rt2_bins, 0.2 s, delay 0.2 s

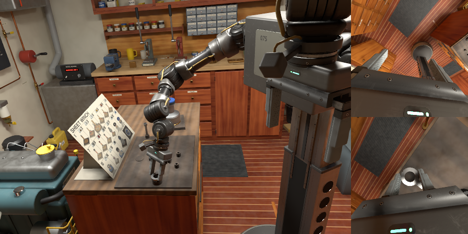R 553 -200 50, 32 12 -94, 35 -94 0, 47. L 467 429 543, 0 0 -100, 0 -100 0, 110. Base. Camera 772 694 771, -31 -84 -44, -92 39 -9

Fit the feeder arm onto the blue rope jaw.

0 113 103 148 128 128 131 171 128 128 128 128 128 128 0 128 128 128
